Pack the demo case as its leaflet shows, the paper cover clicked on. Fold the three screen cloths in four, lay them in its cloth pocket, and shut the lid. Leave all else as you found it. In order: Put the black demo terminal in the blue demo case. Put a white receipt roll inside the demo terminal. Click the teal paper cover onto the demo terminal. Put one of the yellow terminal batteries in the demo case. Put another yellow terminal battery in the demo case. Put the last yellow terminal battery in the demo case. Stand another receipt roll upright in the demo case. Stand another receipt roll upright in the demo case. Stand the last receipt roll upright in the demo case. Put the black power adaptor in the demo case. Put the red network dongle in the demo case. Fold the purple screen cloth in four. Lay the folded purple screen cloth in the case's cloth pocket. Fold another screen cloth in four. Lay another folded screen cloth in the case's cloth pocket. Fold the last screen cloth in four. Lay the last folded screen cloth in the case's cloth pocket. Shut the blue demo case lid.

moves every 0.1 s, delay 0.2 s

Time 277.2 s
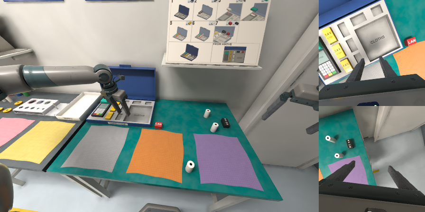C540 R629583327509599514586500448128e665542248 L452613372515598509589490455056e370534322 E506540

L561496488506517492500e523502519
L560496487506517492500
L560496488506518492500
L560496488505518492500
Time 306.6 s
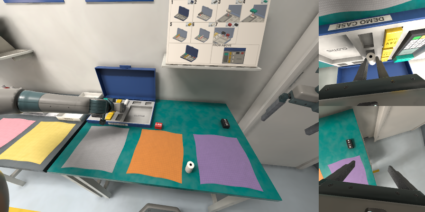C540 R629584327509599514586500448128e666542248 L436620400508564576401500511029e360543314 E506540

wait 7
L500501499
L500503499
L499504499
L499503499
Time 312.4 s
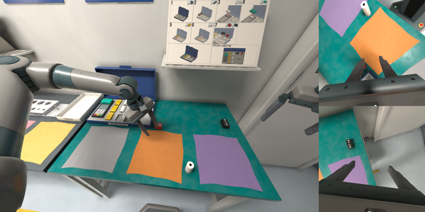C540 R629584327509599514586500448128e665542248 L494613340533594496433521429057e388534336 E506540

L537504460487491492500
L537504459487491492500
L537504459487491492500e521518512
L537504459487491492500e521519512
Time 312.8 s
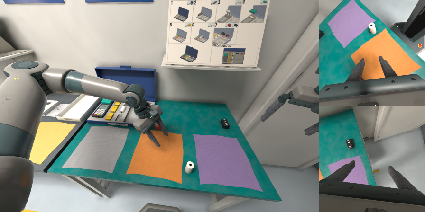C540 R629584326509599514586500448128e665542248 L508615325543589486444514419057e395539340 E506540

L538504459486491491500e522521511
L538504460486491491500e525527510
L535504462487492492500e523528510
L523502474492495495500
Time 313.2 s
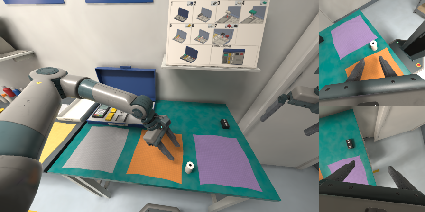C540 R629585326509599514586500448128e665542248 L522617311553581477454504411057e404546345 E506540

L511500487496498497500
hold
hold
hold
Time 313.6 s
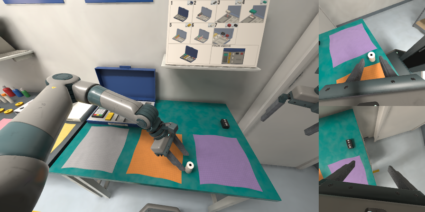C540 R628585327509599514586500448128e665542248 L528618304558577473458499409057e409551346 E506540

L499499499
hold
L498499499
hold
L498500499
hold
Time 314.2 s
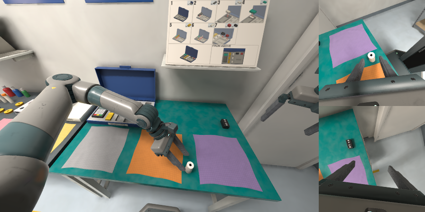C540 R628585327509599514586500448128e665542248 L528618304558577473458499409057e408551346 E506540

hold
hold
L499499499
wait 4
L504508497
L508517495501499500500
L512523494
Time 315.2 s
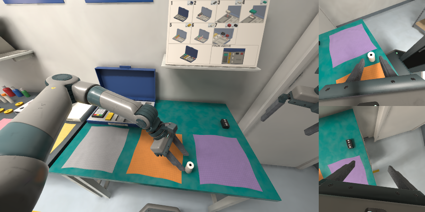C540 R628585327509599514586500448128e665542248 L528618304558577473458500409057e409552346 E506540

L512523494
L508518495
L505511497500500499500
L503506498
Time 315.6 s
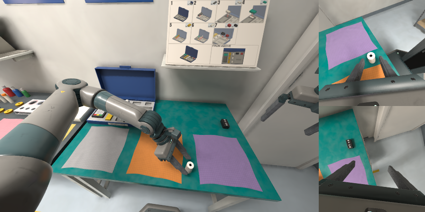C540 R628585327509599514586500448128e665542248 L532626302558577474459500409057e414560347 E506540

L502505498
hold
hold
hold
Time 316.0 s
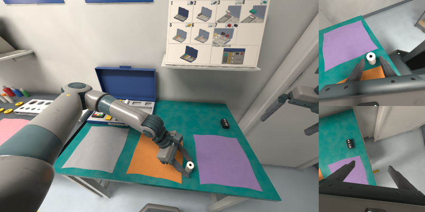C540 R628585327509599514586500448128e665542248 L533629302559577474459500409057e415562347 E506540

L499499499500500500460
L499499499500500500460
L499499499500500500460
L499500499500500500490
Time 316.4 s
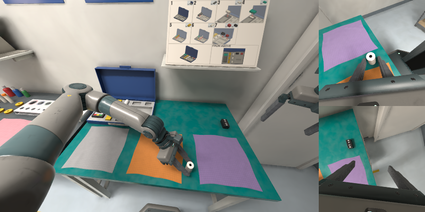C540 R628585327509599514586500448128e665542248 L533629302559577474459500409029e415562347 E506540

L499500499500500500490
L499499499500500500490
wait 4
L498491501
L497482503
L496475504
L495474504
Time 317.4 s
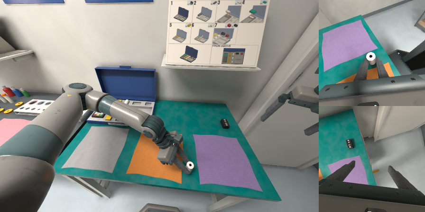C540 R628585327509599514586500448128e665542248 L533628302559577474459500409029e414560347 E506540

L493476506
L490479509501500500500
L483484514505503503500e487474497
Re500502502 L476489520510507505500e490470495
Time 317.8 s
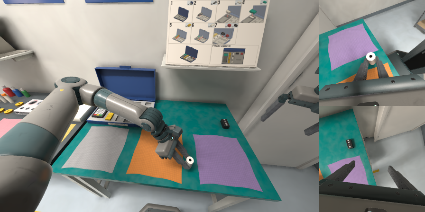C540 R628585327509599514586500448128e665542248 L531619304558577474459500409029e411553347 E506540

L471494525513509507500e489469494
L468498527514510508500
L466498529514509509500
L465498529514509509500
